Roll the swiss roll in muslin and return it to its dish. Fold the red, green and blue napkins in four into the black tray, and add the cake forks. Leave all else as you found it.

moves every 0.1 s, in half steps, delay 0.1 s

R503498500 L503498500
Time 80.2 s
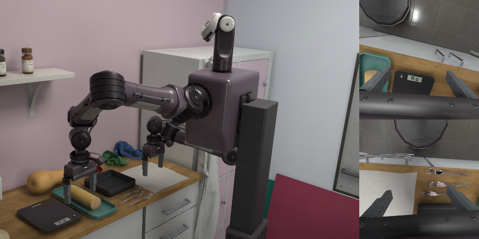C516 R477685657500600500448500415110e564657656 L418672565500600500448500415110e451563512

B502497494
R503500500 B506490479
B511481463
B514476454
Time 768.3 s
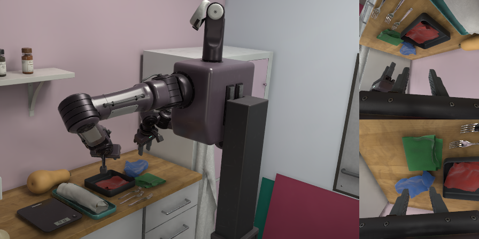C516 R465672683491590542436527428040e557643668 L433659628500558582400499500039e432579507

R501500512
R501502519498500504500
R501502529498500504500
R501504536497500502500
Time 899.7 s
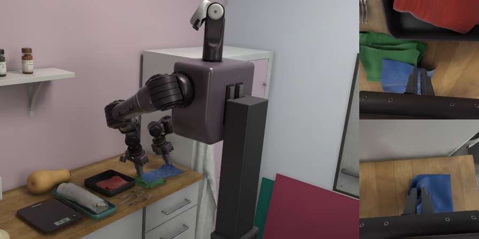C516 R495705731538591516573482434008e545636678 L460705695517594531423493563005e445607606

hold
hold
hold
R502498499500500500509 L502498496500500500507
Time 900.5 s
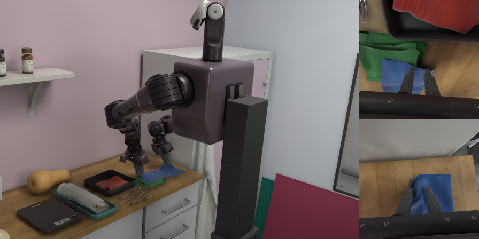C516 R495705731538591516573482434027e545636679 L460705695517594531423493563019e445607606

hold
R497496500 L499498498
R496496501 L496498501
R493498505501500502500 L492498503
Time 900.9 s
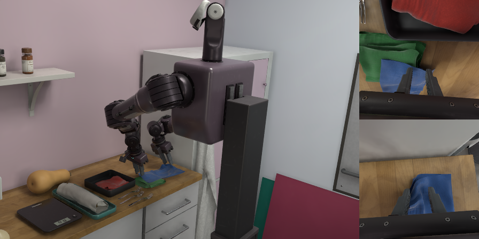C516 R494705731538591516573482434036e544636679 L460705696516594531423492563025e445607606

R490498507 L489498505501500502500
R489494508503500500500 L487496509502500503500
R487494509502498503500 L485496510502500503500
R487496509502498503500 L486496508502500503500
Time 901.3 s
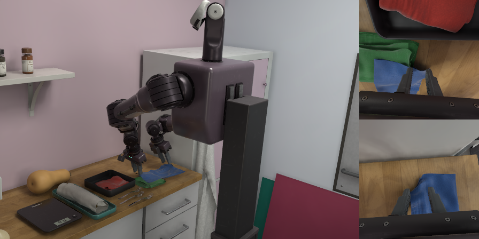C516 R492705733537591517573483434036e543634681 L457705698515594532423491563025e446606608

R489496508502500503500 L487498506503498505500
R491496504502500503500 L489498505505498504500
R494494502 L492496503504500502500
R494492499502498503500 L494494499503500505500
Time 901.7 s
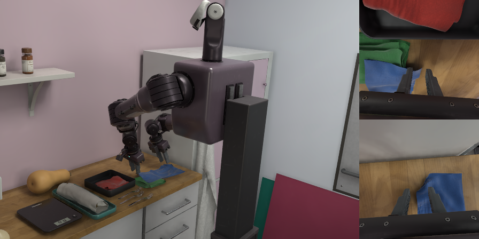C516 R489704735535592519574486434036e542633683 L454705700512593534423487562025e448606609

R498488497503498505500 L495488496505498507500
R501482492505500507500 L494480492506498505500e475490486
R502476489505500507500 L491472487507498507500
R502472489506498508500 L487466485509498509500
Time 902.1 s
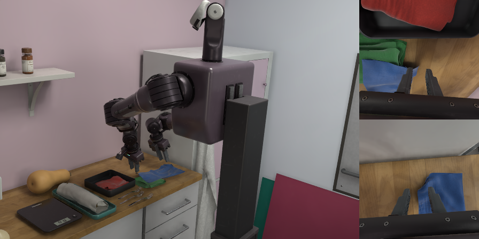C516 R489702735531593521575490434036e544634682 L452702700508592538423481561025e444605607

R502470489504498509500 L487462485509498509500
R502470489503498508500 L488462486507498507500
R501472492503498508500 L489464488507498507500
R501476492502498506500 L490472490505498507500
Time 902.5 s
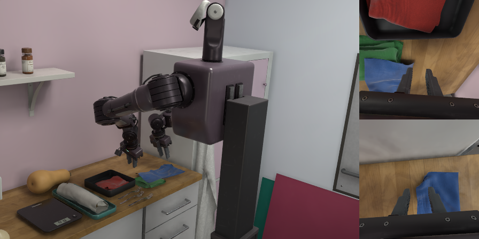C516 R489695733523594525576498436036e548638676 L449694697501590544424472558025e434602598

R503482493502500503500 L493480490503500505500
R502490496 L495486493
R500494497501500502500
hold
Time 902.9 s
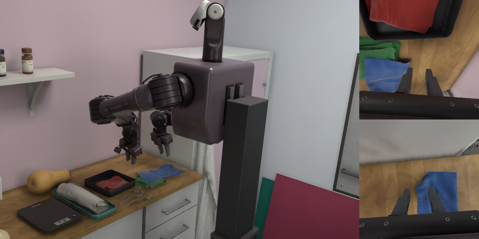C516 R489693733521594526576501436036e549639675 L448691697499589545424469558025e432600597

hold
hold
R502498496500502500500 L500496493501498502503
R503500493501506502500 L496492488501498502504
R504500492502512506500 L492488481498500501500
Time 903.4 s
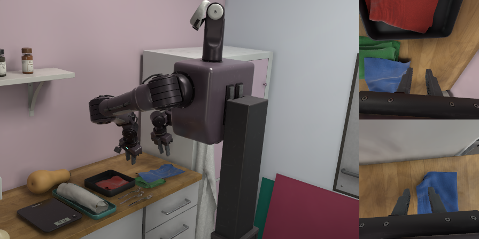C516 R489693733521594526576501435036e549639675 L448691696498589545424469557025e432600596

R506498491501516509500 L491482477498500501506
R506498491502522510500 L490478472500500503500
R508502490504526512500 L486476466498500504500
R509502489502528513500 L485472462498498504500e478480476
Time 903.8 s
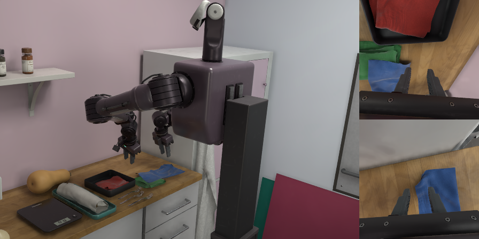C516 R490693732519595524567506426036e551640672 L446687692497589545424468557031e428599593

R509502489503530515500 L484470460498498504504e478478476
R509502489504532517500 L483472455496500505500e479478473
R512502489503534515500 L483472455496500505500
R510502490503534515500 L483472455498498504500
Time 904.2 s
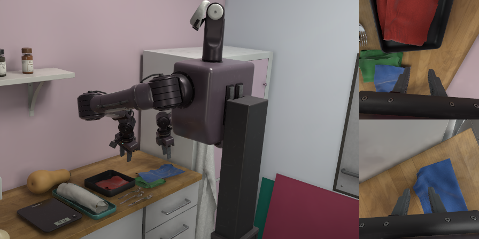C516 R492694730513596523547514413036e555642668 L442681684493590543425467557035e423594586

R509504489503534515500 L483474455498498504504
R510504490502532513500 L483478455
R509504491502532513500 L487480458497500502500
R510504493504530512500 L488484459
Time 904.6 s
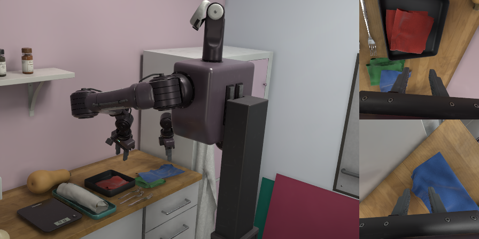C516 R494695728508597522522520404036e559644664 L439676674490591541425466557039e419591578

R510506493502528510500 L488486459500500503500
R510506493500528510500 L491488455498500504500
R510506493498528511500 L491488452
R511508495498528511500 L492490450
